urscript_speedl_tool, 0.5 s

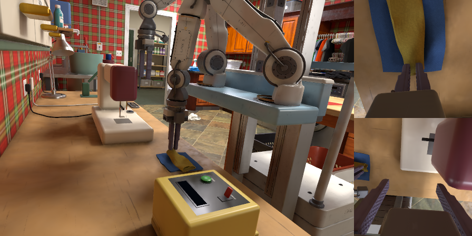R -127 68 942, 0 100 0, -42 0 91, 80. L 11 303 779, 0 100 0, -91 0 -41, 9. Camera 344, 2 24 97, 100 -8 0

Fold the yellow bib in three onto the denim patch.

speedl(in_tool([0.000, 0.000, 0.000, 0.00, 0.00, 0.00]), a=5) # right
rq_move(0) # right
speedl(in_tool([0.000, 0.000, 0.029, 0.00, 0.00, 0.00]), a=5) # left
rq_move(247) # left
